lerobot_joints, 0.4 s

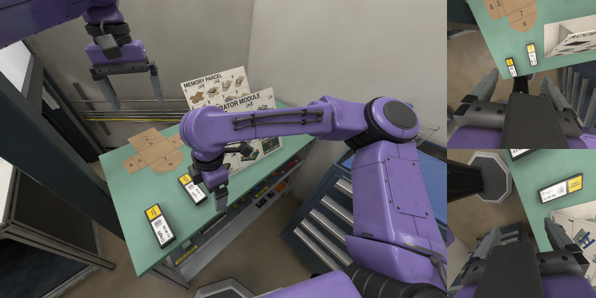R joints 117 32 87 117 -29 -110 16, 359 -43 1044, 0 0 -100, 97 26 0, 94. L joints 151 1 32 56 27 -123 69, 528 99 1239, 0 0 -100, 0 -100 0, 94. Torso joints 708. Camera 130 -19 1427, 69 -17 -70, -24 -97 0
{"right_j1.pos": 116.9, "right_j2.pos": 31.7, "right_j3.pos": 87.4, "right_j4.pos": 117.3, "right_j5.pos": -28.7, "right_j6.pos": -109.7, "right_j7.pos": 15.5, "right_grip.pos": 100, "left_j1.pos": 151.1, "left_j2.pos": 0.8, "left_j3.pos": 32.4, "left_j4.pos": 55.6, "left_j5.pos": 27.1, "left_j6.pos": -123.5, "left_j7.pos": 69.0, "left_grip.pos": 100, "t1.pos": 707.5}

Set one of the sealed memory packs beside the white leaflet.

{"right_j1.pos": 103.2, "right_j2.pos": 18.6, "right_j3.pos": 93.1, "right_j4.pos": 109.9, "right_j5.pos": -38.7, "right_j6.pos": -112.7, "right_j7.pos": -13.4, "right_grip.pos": 100, "left_j1.pos": 151.1, "left_j2.pos": 0.8, "left_j3.pos": 32.4, "left_j4.pos": 55.6, "left_j5.pos": 27.1, "left_j6.pos": -123.5, "left_j7.pos": 69.0, "left_grip.pos": 100, "t1.pos": 707.6}
